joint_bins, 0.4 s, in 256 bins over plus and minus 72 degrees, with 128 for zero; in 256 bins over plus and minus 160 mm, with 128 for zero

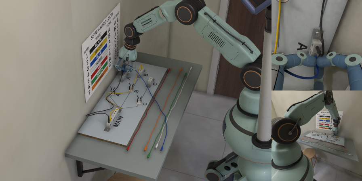R joints 16 49 74 9 38 -8, 623 -171 55, 21 1 -98, 95 -25 20, 3, tips 0 -9 131, 7 4 131, -7 8 133. Torso joints 274. Base. Camera -9 1444 1254, 26 -75 -61, -94 -34 2

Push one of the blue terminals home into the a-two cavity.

128 129 127 128 127 128 12 128 128 128 128 128 128 128 128 128 128 128 128 128
